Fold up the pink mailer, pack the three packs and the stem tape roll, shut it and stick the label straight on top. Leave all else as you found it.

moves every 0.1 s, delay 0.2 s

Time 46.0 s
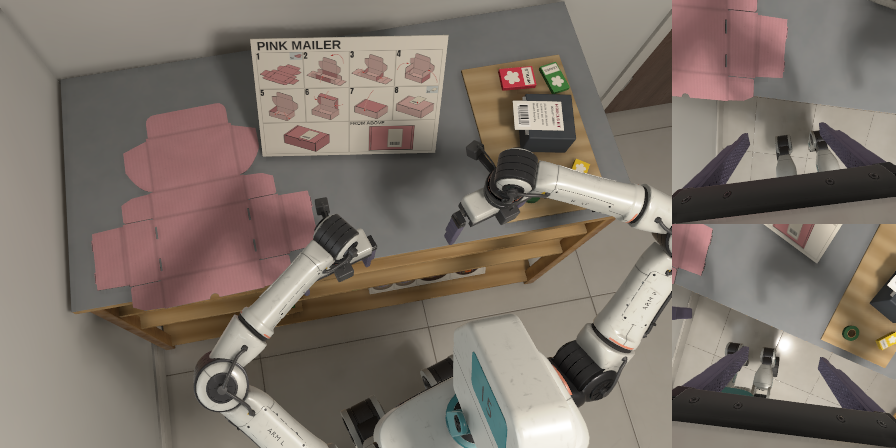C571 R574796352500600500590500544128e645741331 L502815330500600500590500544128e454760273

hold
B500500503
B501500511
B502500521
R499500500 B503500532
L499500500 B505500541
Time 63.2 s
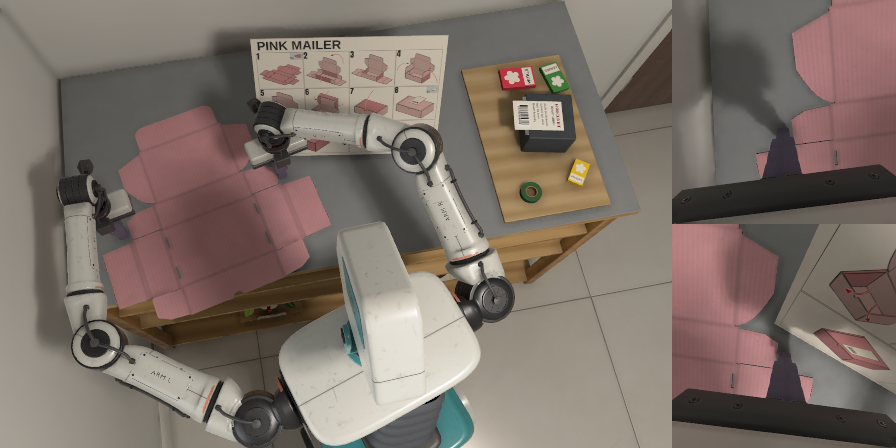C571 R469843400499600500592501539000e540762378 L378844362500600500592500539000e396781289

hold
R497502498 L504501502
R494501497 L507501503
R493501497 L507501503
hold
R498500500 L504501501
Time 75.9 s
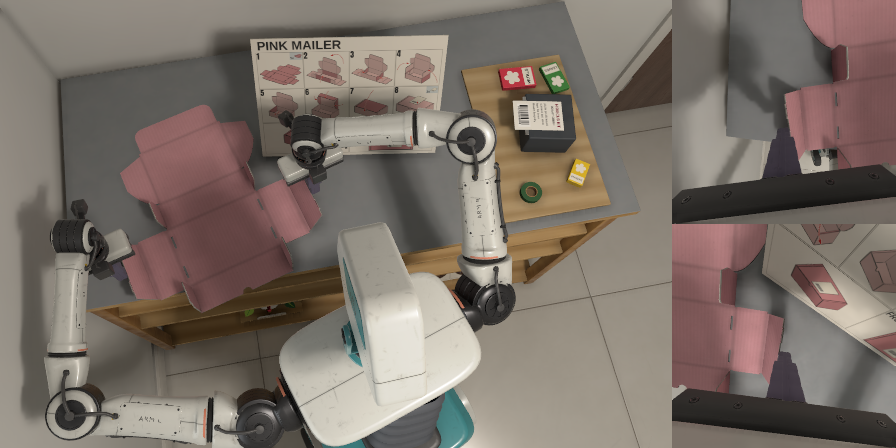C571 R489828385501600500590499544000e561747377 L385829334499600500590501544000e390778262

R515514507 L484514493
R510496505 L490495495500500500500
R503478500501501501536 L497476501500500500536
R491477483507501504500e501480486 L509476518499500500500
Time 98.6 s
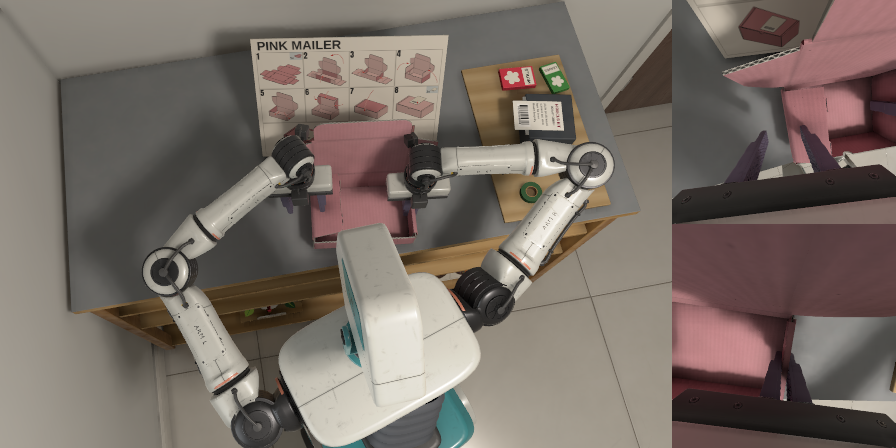C571 R545841376500600500600500506009e620768372 L486823371504600500600496504059e428770323

L503532501
L500532501
L497529501
L498520501
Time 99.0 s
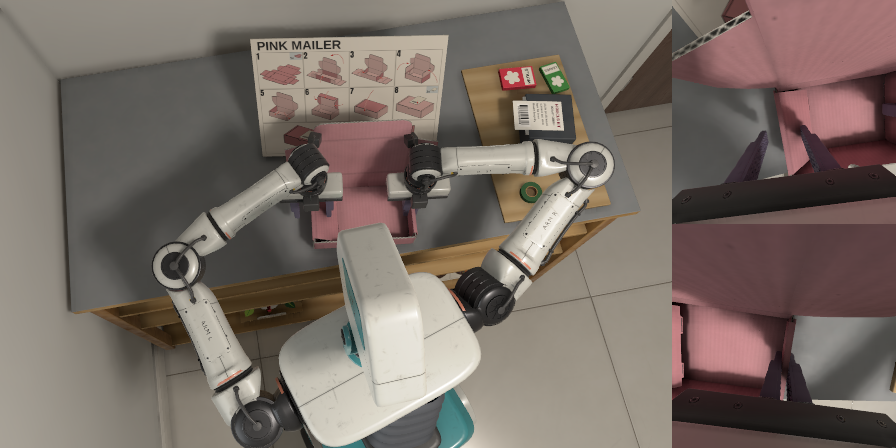C571 R545841376500600500600500506009e620768372 L489831371500600500600500504060e430773325

L499511501500500501460
L499505501500500501460
L499502501500500500460
L499500501500500500464
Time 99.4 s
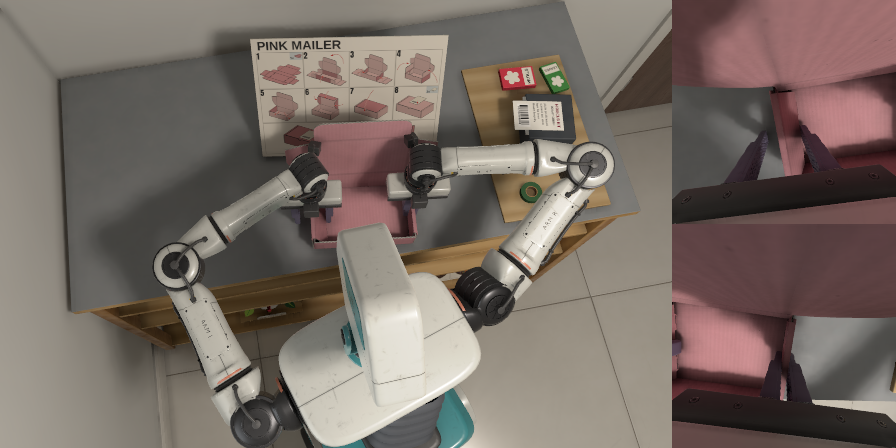C571 R545841376500600500600500506009e620768372 L489841371500600500600500504060e429777325

hold
R502509501
hold
hold
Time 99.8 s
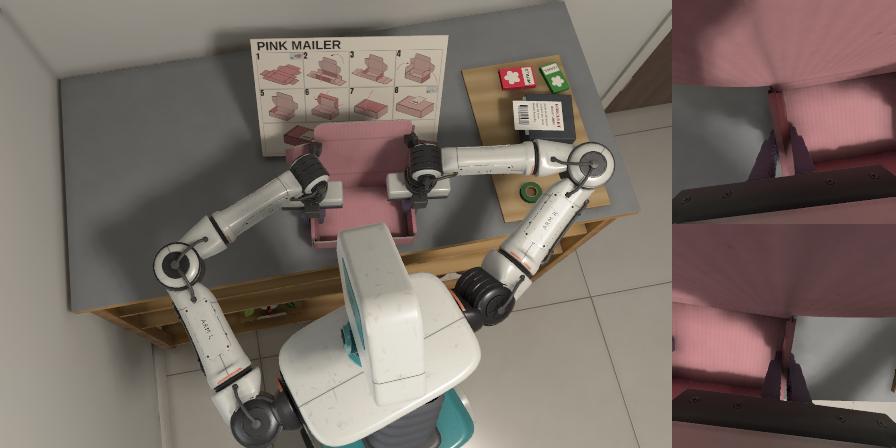C571 R544841376499600500600501505009e620768372 L489842371501600500600499504021e429778325

hold
hold
R501510501500501497500 L497497501500500503500
R501510500500501495500 L497493501500500505500
R501510500500501495500 L497489501499500505500
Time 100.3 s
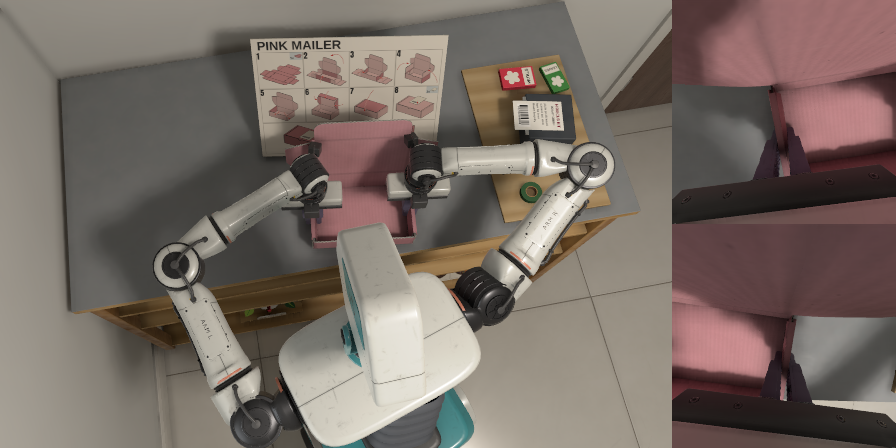C571 R544841376499600500600501506009e620768372 L489842371500600500600500504013e429778325

R502510500 L496487501499500505513
R503510500 L490490501500500505500
R505510500 L485497500500500505500
R506510500 L484503500
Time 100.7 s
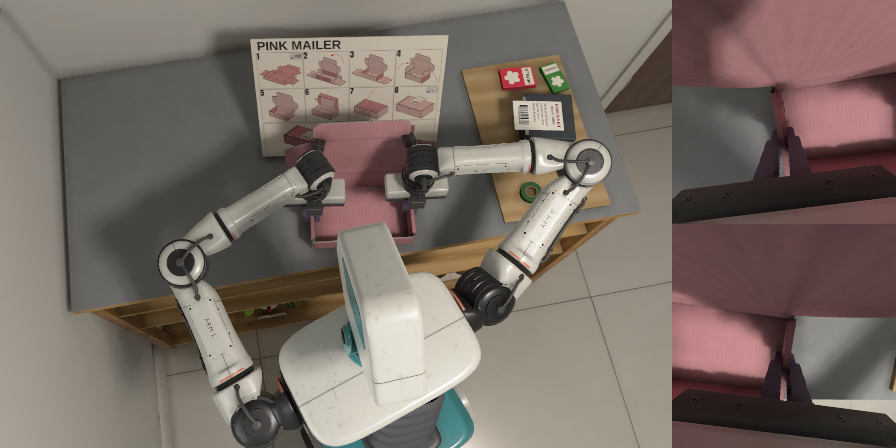C571 R544841376501600500600499505009e618767373 L488838371494600500600506504013e432774326

L492506500
L492509500
L492513500
L491514500
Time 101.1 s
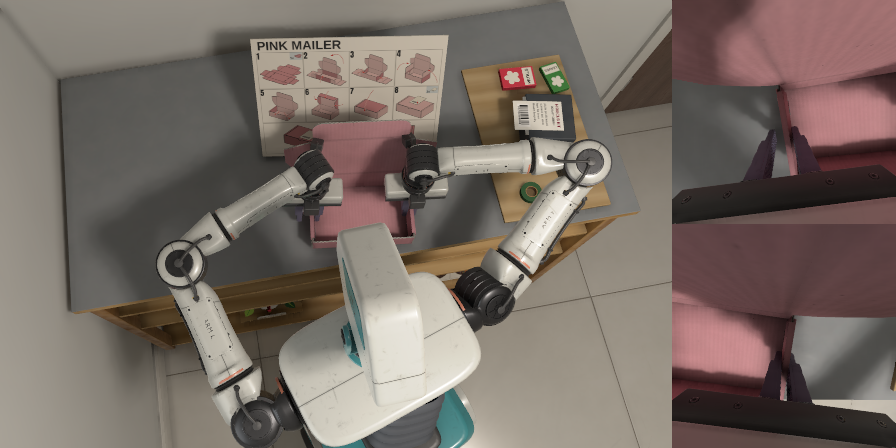C571 R544841376501600500600499505009e618767373 L486837371492600500600508504028e431774325

L491514501
L491513501
R506510500 L492512501
R504510500500501499500 L496508501500500502500
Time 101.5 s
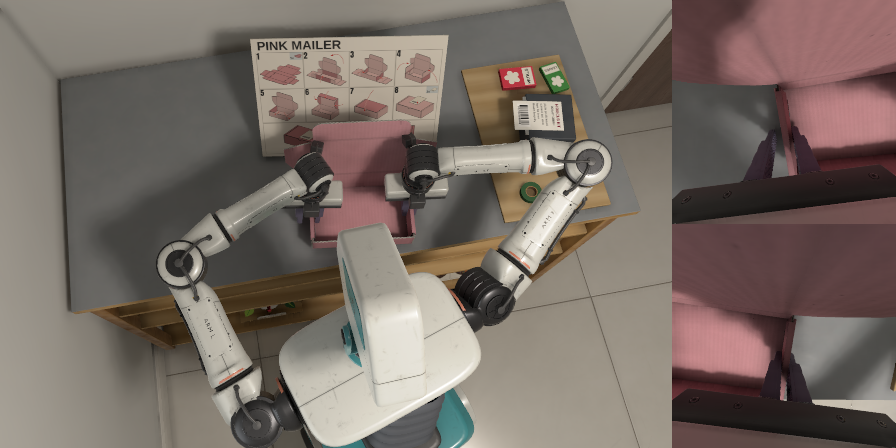C571 R544841376501600500600499505009e618767372 L486841371493600500600507504029e431775326

R502510500500501501500 L500501501500500499500
L505486501500500496500
L508470501500500494500
L505457501500500496500
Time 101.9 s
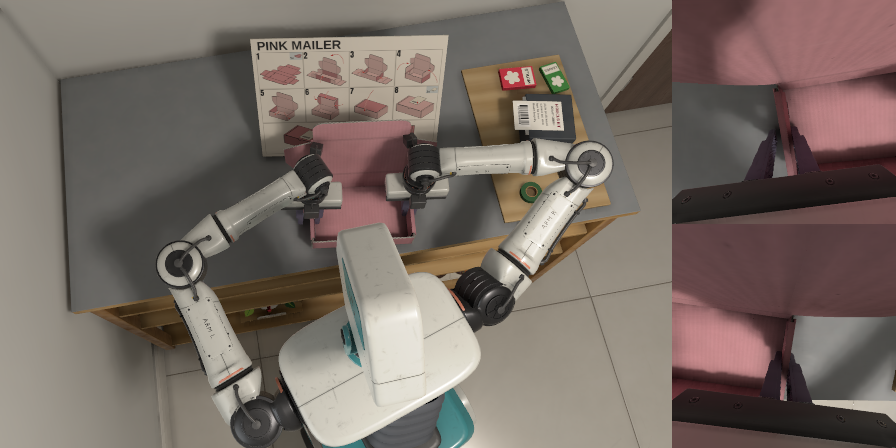C571 R544841376500600500600500505009e619768372 L486842371493600500600507504027e430777326

L501455501
L496471500
L492491500
L492506501
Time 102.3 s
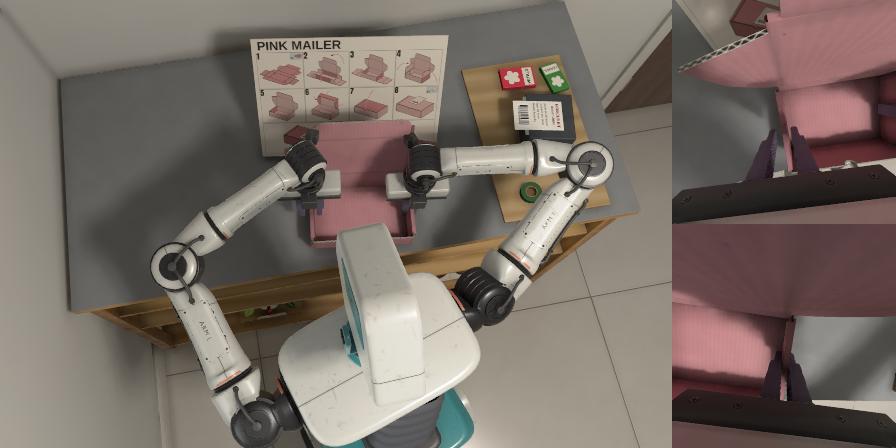C571 R544841376499600500600501505009e620768372 L488825371500600500600500504026e431770324

L496514501
L499516501
L501515501
L500515501
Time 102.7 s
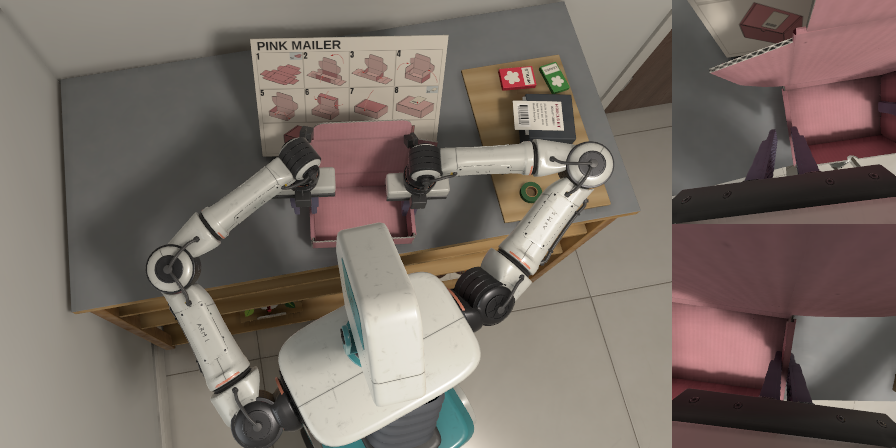C571 R544841376499600500600501504009e619768372 L485825371500600500600500504026e429770323

hold
hold
R501506500 L500503501499500501504
R500503500 L501493501e504491499
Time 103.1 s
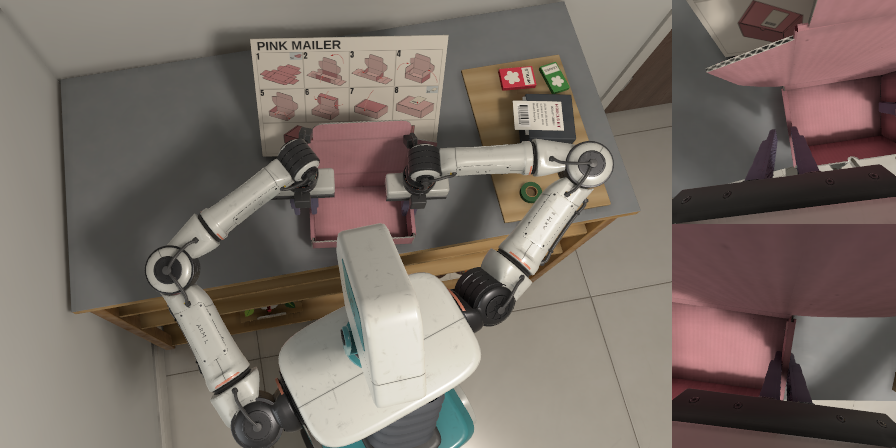C571 R544841376500600500600500504009e619768372 L485826371501600500600499504026e428771323

L506490501
L509495500501500501500
L507514500
L503530501
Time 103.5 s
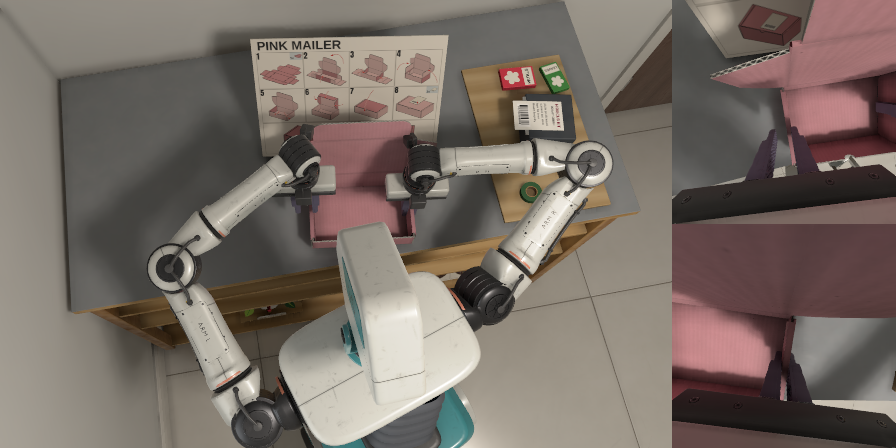C571 R544841376500600500600500504009e619768372 L486823371501600499600499504026e430769323

L501539501
L501540500500500500470
L500530500
L500517500
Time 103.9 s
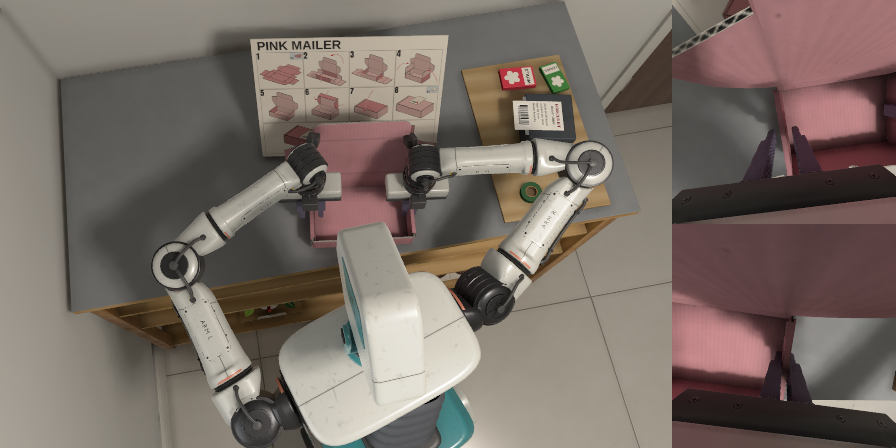C571 R544841376500600500600500504009e619768372 L488834371500600500600500504030e430774325

L500507500
R500503500499500500510
R500503500499500500504
R500502499
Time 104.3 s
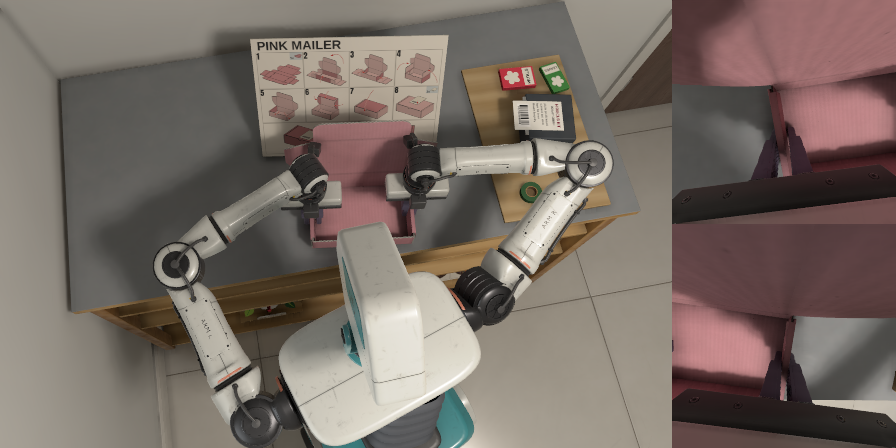C571 R544841376500600500600500504009e619768372 L488843371500600500600500504009e429778325

R501499495500500498500 L499502500500500503500
R501495493500500496500 L499503500500500505500
R501489495500500495500
R503488499500500495513 L498503500
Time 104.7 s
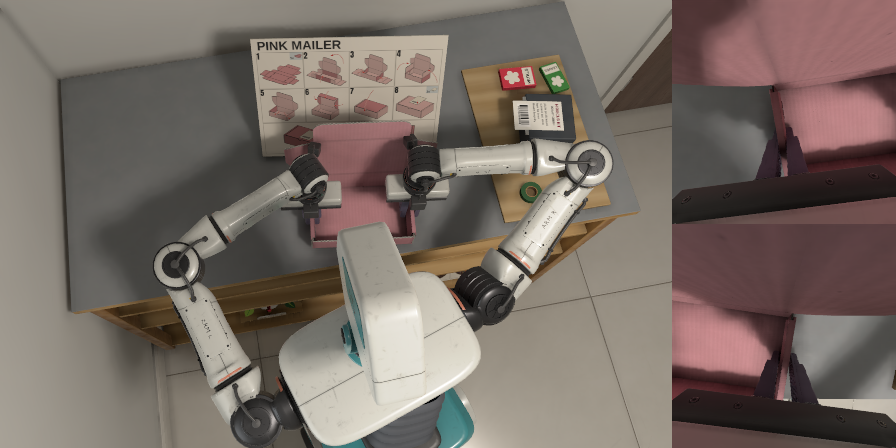C571 R544841375501600500600499504019e619767372 L488843371499600500600501504009e429778325

R509492501500500496500 L496503500
R514498501500500496500 L494503500
R511503500
R507507500
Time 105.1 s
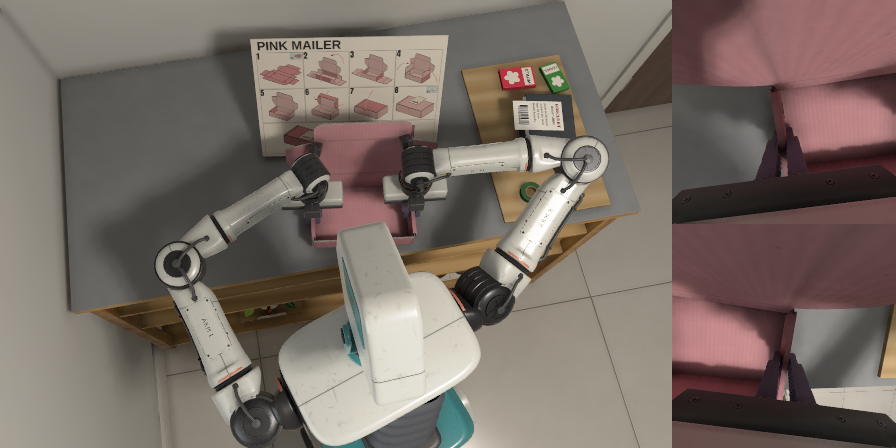C571 R546837373508600500600492504024e616764373 L488843371499600500600501504009e430778326

R507510500
R507513500
R507514500
R507513500
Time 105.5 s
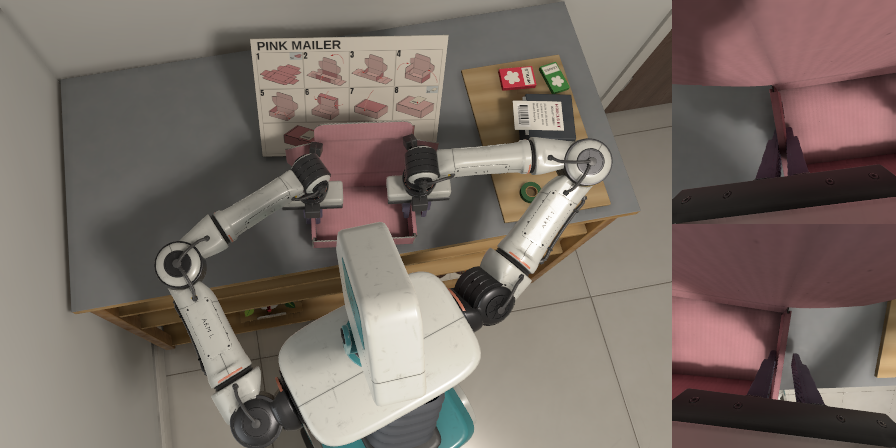C571 R547838373507600501600493504029e618765372 L489843371499600500600501504009e430778326

R508513500
R507512500e495498502
R503508499499500498500 L495503500500500502500
R499501499499500500500 L497503501500500499500
